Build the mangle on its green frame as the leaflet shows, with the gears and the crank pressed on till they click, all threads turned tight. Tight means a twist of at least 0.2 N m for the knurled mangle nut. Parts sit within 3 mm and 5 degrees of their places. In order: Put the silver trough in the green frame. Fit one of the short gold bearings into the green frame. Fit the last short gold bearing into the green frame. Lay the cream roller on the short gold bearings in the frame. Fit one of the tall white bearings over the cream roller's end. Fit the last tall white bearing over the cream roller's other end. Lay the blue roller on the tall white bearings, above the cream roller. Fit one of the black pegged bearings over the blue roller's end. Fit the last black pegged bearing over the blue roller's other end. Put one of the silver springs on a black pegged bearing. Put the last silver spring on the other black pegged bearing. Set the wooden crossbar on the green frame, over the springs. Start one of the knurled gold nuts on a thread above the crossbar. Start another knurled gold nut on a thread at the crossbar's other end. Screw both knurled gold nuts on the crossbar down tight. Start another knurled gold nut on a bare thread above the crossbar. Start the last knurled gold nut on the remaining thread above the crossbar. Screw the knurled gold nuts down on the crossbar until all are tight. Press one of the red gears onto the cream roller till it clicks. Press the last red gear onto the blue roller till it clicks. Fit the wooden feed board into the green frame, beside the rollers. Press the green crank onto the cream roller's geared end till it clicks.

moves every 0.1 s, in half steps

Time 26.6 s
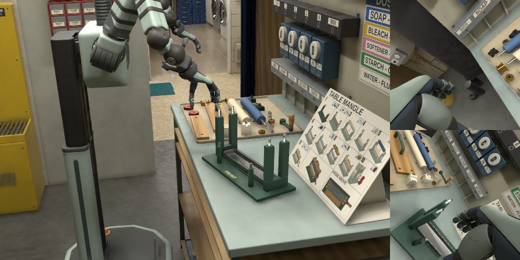C522 R501624621503600496590499544069t513498605i517580605m503580606r489581602e455525643 L493624809499600500409499458081t513510603i518411604m503411605r489410602e413574833

B509490456
B506494471
hold
hold
hold
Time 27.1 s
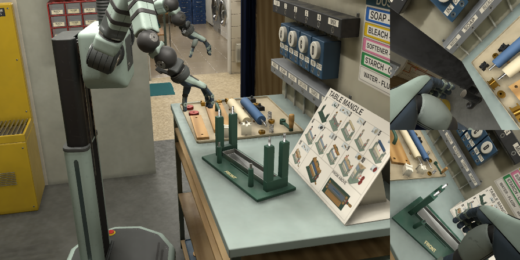C522 R497624613503600496592499538069t513498605i517580605m503580606r489581602e452525635 L501624800499600500407500464081t513510603i518411604m503411605r489410602e428574829

hold
hold
hold
hold
hold
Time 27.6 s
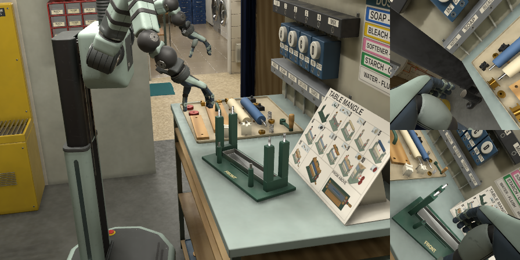C522 R497624613502600496592499538069t513498605i517580605m503580606r489581602e452525636 L501624800499600500407500464081t513510603i518411604m503411605r489410602e428574829

L504508499500492500500t500498501i500502501m500502500r500502500
L514516498500482500500t500495501i500505501m500506500r500506500
L522524497500474500500t500492501i500508501m500509500r500509500
L528530496499468498500t500490500i500510500m500510500r500510500
L530534497501464497500t500489500i500510500m500511500r500510500
